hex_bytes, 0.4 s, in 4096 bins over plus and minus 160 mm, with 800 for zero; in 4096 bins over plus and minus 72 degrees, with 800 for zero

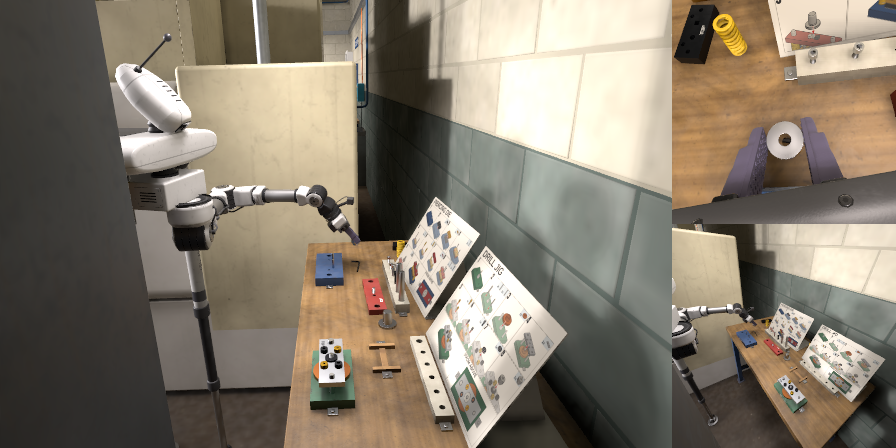R 58 579 1566, 62 78 10, 14 1 -99, 31. Camera 699, -1 32 95, 100 3 0

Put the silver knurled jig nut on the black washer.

751CB36EF77E803896FF8
